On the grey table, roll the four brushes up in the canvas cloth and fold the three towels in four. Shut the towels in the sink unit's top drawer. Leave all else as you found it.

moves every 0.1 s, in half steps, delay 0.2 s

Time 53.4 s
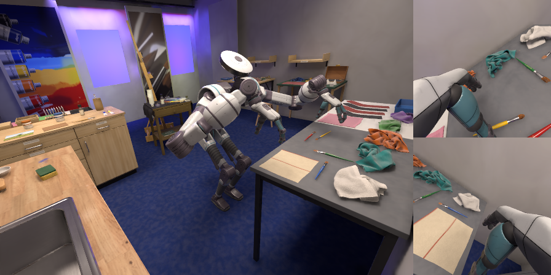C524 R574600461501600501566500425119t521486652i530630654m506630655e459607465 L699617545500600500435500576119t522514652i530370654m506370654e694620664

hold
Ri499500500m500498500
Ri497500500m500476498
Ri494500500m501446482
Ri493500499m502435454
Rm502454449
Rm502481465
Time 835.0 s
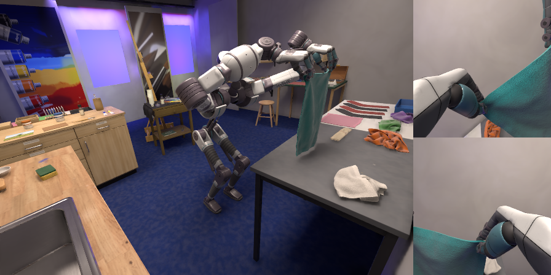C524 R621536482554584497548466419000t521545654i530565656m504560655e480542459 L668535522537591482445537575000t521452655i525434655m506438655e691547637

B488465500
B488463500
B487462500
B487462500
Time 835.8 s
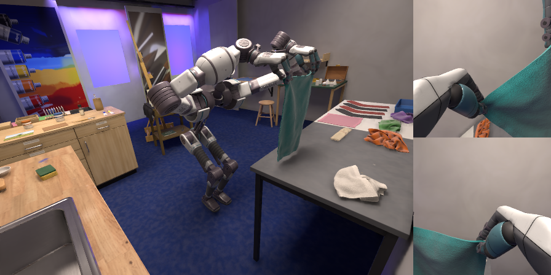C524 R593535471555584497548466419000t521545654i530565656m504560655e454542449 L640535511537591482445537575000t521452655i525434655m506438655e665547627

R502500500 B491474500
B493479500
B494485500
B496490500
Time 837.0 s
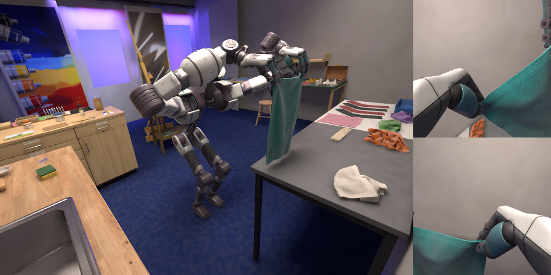C524 R578535465554584497548466419000t521545654i530565656m504560655e437542442 L625535505536591482445537575000t521452655i525434655m506438655e648547621

hold
R486502499500496500500 L486502499500498500500
R472504496498494502500 L472504498500496502500
R462504493498492502500 L464504495
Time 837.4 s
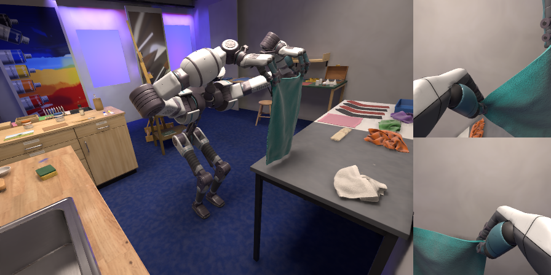C524 R578536465554584498549466420000t521545654i530565656m504560655e436542442 L625535506536591482444537574000t521452655i525434655m506438655e648547620

R464504493498492502500 L464504493502496500500
R468504496500490502500 L468506496502496500500
R470506498500490504500 L468506496502496502500
R468504496498492502500 L468506498502496502500
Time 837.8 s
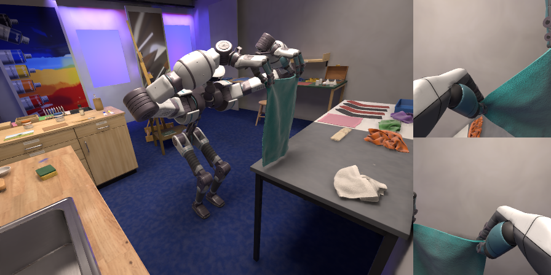C524 R570537464553585500554466423000t522545654i530565656m504560655e428546442 L617536504536592483442536573000t521452655i525434655m506438655e647545615

R466504496498492502500 L466504498502496502500
R464504495498492502500e459512507 L466504496502496502500e491482479
R468508494500492504500e459512507 L470506494502496502500
R489516487 L489518489502498502500
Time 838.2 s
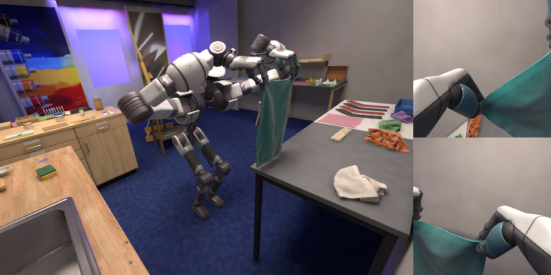C524 R564538464552585502559466427000t522545654i530565656m504560655e422549443 L611537504535592485440535572000t521452655i525434655m506438655e646543611

R509528481504498502500 L507530480504500502500
R524538478504498504500 L522538476504500504500
R526538476504500504500 L526538474504500504500
R526538472504500504500 L526538472504500504500
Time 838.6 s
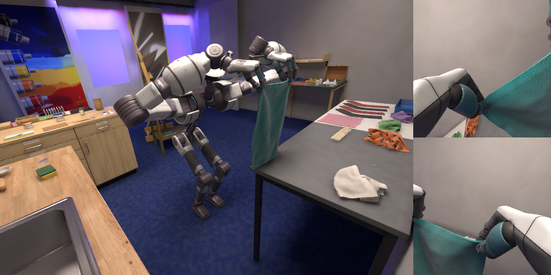C524 R562542461551586504561467428000t522545654i530565656m504560654e418551444 L609542501534593487439532572000t521452655i525434655m506438655e645543608

R526540468504500502500 L526540468504500504500
R529542464504500502500e515514493 L529544466504500502500
R531544462504500502500e512510495 L533544464504500502500
R531544464504500504500 L533544464504500504500e505522492
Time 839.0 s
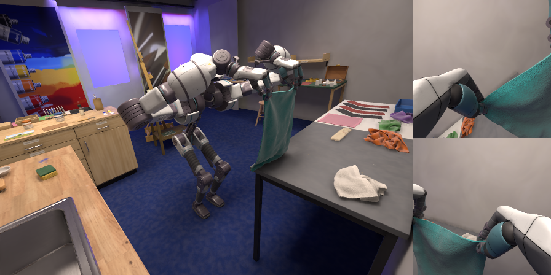C524 R568550455548587506563471428000t522545654i530565656m504560654e421555442 L615550495531594490438528573000t521452655i525434655m506438655e647548605

R531544466504500504500 L531544466504500504500e503518490
R531542466504500502500 L529540464502500504500
R531544464504500502500 L529542464504500502500
R531546464506502504500 L531546464504500502500
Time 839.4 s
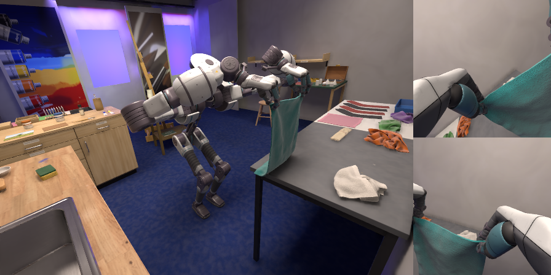C524 R574559448545589509563475427000t522545654i530565656m504560654e424557440 L621559488529596493437524574000t521452655i525434655m506438655e647552603

R531542462 L531544464504500504500
R531542466504500502500 L531544466
R531542466504500502500 L531542466504500504500e501518488
R529544464504500504500 L529542466e501514486
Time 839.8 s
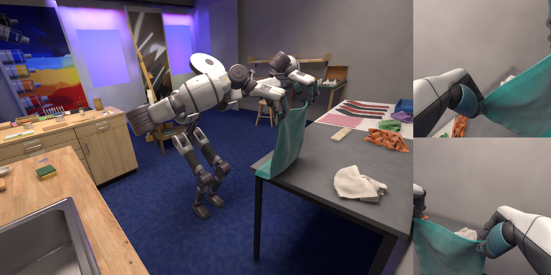C524 R582570439543589512564480426000t522544654i530565656m504560654e430562438 L628570480526597496436520574000t521452655i525434655m506438655e648559599

R531544464504500504500 L531542464504500502500
R531542464504500502500 L531544464504500502500
R531544464504500502500 L531544464504500504500
R531542464504500502500e526508496 L531544464504500504500
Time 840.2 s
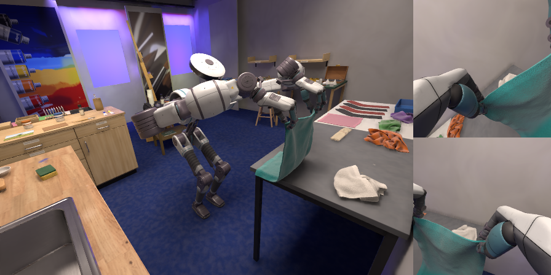C524 R588579432540590516565484425000t522544654i530565656m504560654e436565437 L635579472524597500436516575000t521452655i525434655m506438655e648562595

R531542466504500504500 L531542464504500504500
R529542466504502504500 L531542466
R531544466504502502500 L529544466502500502500
R531544464504500502500 L531544464504500502500e495514480
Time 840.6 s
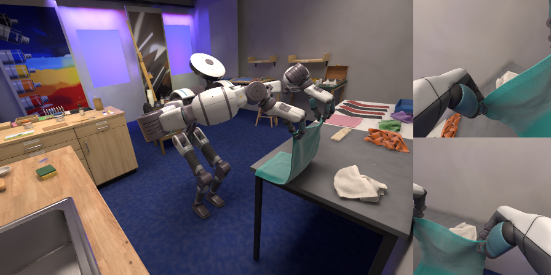C524 R593587426538591518565488425000t522544654i530565656m504560654e440567436 L640587466521598502435512575000t521452655i525434655m506438655e647565591

R531542464504500504500 L531542464504500504500e494510475
R531530462504500504500 L531530464504500504500
R531516462504502504500 L531514464504500504500
R533508464506502504500e540498501 L531506464506500504500
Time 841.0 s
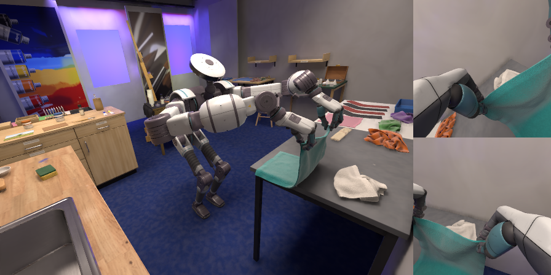C524 R599596418535591521565492425000t522544654i530565656m504560654e448571435 L646596459518598505435508576000t521452655i525434655m506438655e646569586

R533506462506500504500e546494501 L531506462506500504500
R533508462506500504500e544494503 L533508462506500504500
R531510464506500504500 L531508464504500504500
R520504477 L518504477502500502500
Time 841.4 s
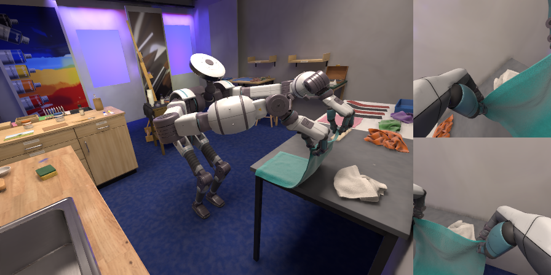C524 R607598410532591526566498424000t522544654i530565656m504560654e459571435 L654598450514598510435501576000t521452655i525434655m506438655e642569577

L507502492
hold
hold
hold
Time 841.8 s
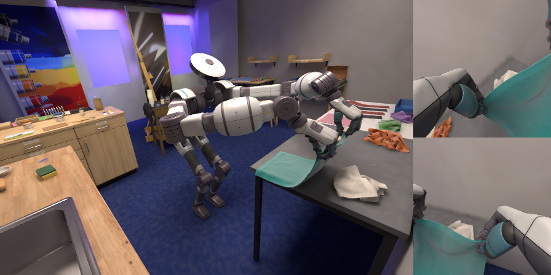C524 R609599407531591527566500424000t522544654i530565656m504560654e463571436 L656599447513598512435499576000t521452655i525434655m506438655e641569573

hold
R500504498
R500502498 L500502498
hold
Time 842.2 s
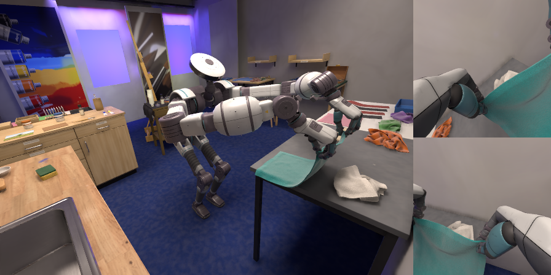C524 R609599407531591527565500424000t522544654i530565656m504560654e463571436 L656599447513599511435500576000t521452655i525434655m506438655e641569574

hold
hold
hold
hold
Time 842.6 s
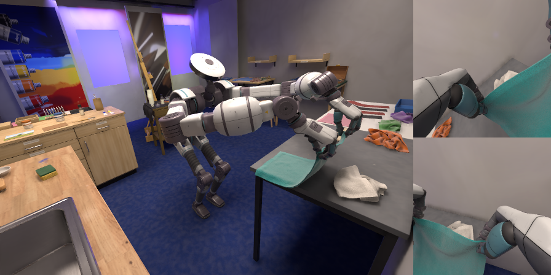C524 R609599407531591527565500424000t522544654i530565656m504560654e463571436 L656599447513598511435500576000t521452655i525434655m506438655e641569574

R487504515494500500500 L487504517496500498500
R474508530488500497500 L474508532490500495500
R465508540486502497500 L465510542488500495500
R467506540486500497500 L465508542488500495500e520514550
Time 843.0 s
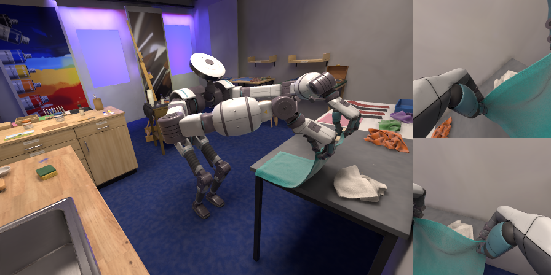C524 R608600408531592524565498424000t522544654i530565656m504560654e462571436 L655600449514599509435502576000t521452655i525434655m506438655e642570575

R469508538486500497500e454498499 L467512540488500495500e518510551
R467514536488500495500e454500501 L467514538488500495500e517510547
R465518540488500493500e448508500 L465520542490500493500e514514549
R459528543488500493500e442520502 L458528547491500491500
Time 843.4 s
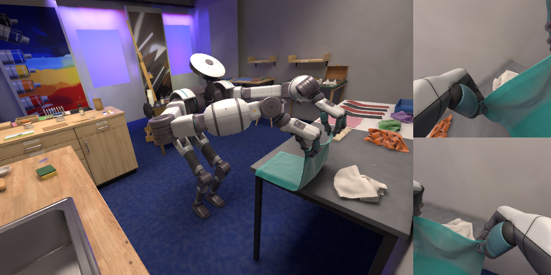C524 R601601416534593514564487425000t522544654i530565656m504560654e451572435 L648601457519598500435512575000t521452655i525434655m506438655e646573586

R458530547489500491500e442520504 L458532547489500489500
R458532547489498489500 L458534547489500491500
R458534547491498489500 L458532547489500491500
R459536545491500491500 L458536549491500491500
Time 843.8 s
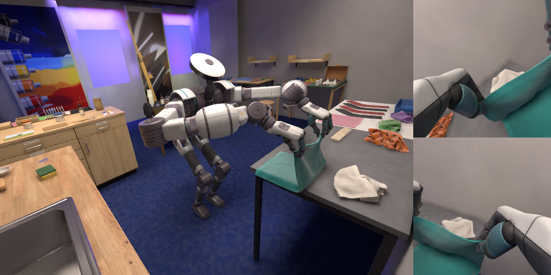C524 R593607424540591505563477426000t522545654i530565656m504560654e440574436 L640607466526596491437524574000t521452655i525434655m506438655e649577597

R463536541489500491500 L461536545489500489500
R465538540489500491500e457528507 L463540541489500489500
R465542538489498489500e457530509 L465542540489500491500e504524530
R465542536489500489500e459532511 L465542540489500491500e502522526
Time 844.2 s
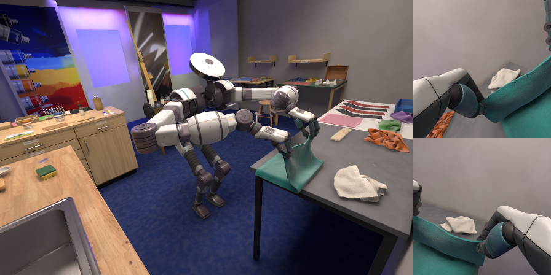C524 R584615434547588497561465429000t522545654i530566656m504560654e427583438 L630615476534592482439536571000t521452655i525434655m506438655e651585607

R465540538489500489500 L465538540489500489500e498524522
R467542538489500491500 L465544540491500489500e500532522
R470542532489500491500 L469544534489498489500e501532518
R474542528489500491500 L474542530489498491500
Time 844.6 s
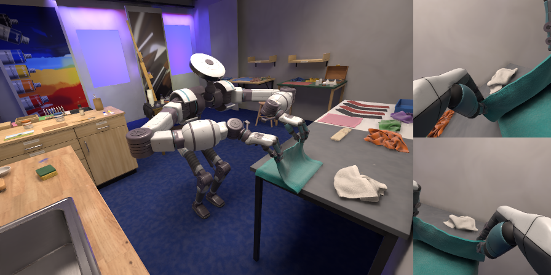C524 R577623442554583489558454433000t522545654i530566656m504559654e419590440 L623623484540588474443546568000t521452655i525434655m506438655e652590613

R476540528489498489500 L474540528489500491500
R476538528489498489500 L476538528489500489500
R476538526489500489500 L476540528489500489500
R476538526489500489500 L476540528489500489500e495532510
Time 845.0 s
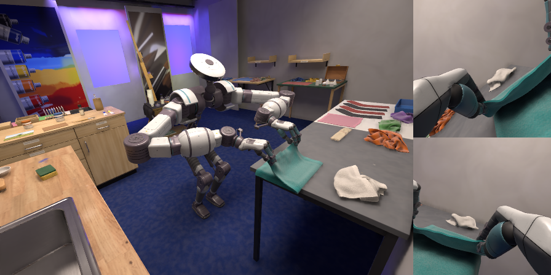C524 R572631447560578482554444437000t522545654i530566656m504559654e413597443 L618631490546582467446556563000t521452655i525434655m506438655e651597616

R476538524489500491500 L476538526489500489500e495528508
R478534524489500491500 L476532526489500489500e495528508
R478532522489500489500 L478532526489500491500e492532505
R480530523491500491500 L480530525491500491500
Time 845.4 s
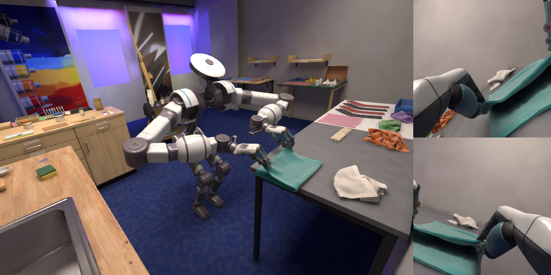C524 R568637452565573477551436442000t522545654i530566656m504559654e410603445 L614637495552576461450564559000t521452655i525434655m506438655e650602618

R487520515494500494500 L487520515
R496508506498500498500 L496508504498500498500
hold
hold
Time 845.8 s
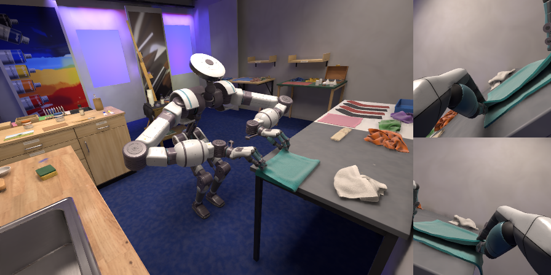C524 R565642455569567473547430445000t522545654i530566656m504559654e406609448 L610642499555571457453569555000t521452655i525434655m506438655e649608619

L500500500
hold
R500498500
L500498502
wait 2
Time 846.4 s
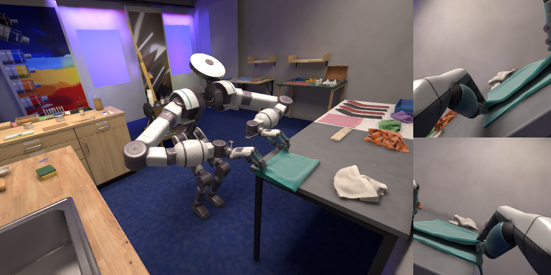C524 R565642455568568473547431445000t522545654i530566656m504559654e406609448 L611642499555571457453569555000t521452654i525434655m506438655e649608619

hold
R496502504504500502500 L496504504502500502500
R493506508506500504500 L493506508506500504500
R491506509506500506500 L491506509508500507500
R493506510508500507500 L493506508508500507500
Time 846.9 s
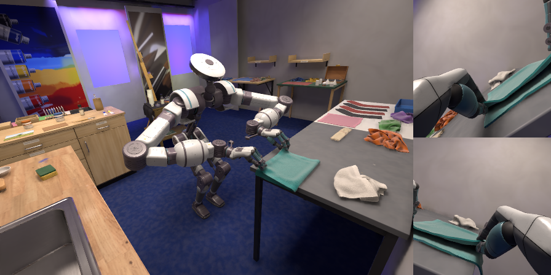C524 R565642456568568474547431445000t522545654i530566656m504559654e406608448 L610642499555572457453569555000t521452655i525434655m506438655e649608619

R496504506 L496506506
hold
hold
hold
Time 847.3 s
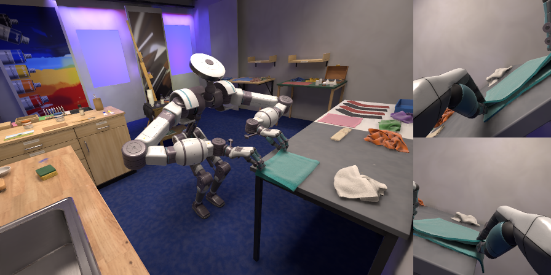C524 R563644457565572477550436442000t522545654i530566656m504559654e406607448 L609644501552576460451564558000t521452654i525434655m506438655e649608620

Rt503530488i499479491m502494496 Lt503469487i503520492m501509495
Rt501515494i500492496m502503498 Lt502485494i503508496m500499498
Rt500499498i500509499m500514500 Lt501504498i504492500m500488500
Rt499492500i500511499m501517501 Lt500510499i504487500m500486500
Rt499489501i500511499m501515501 Lt500511499i503489499m500485500
Rt500492501m501507501 Li502494500m500493500
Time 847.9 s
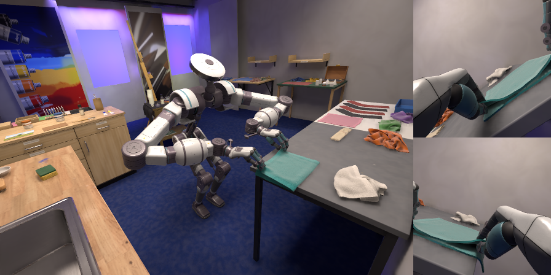C524 R563644457565572477550436442003t522546652i530571655m505569654e406607448 L609644501552576460450564558003t522453653i528430655m506431654e649608620

Rt500498500i500501500 Li501499500m500498500
Rm500499500 Lt500504501
hold
hold
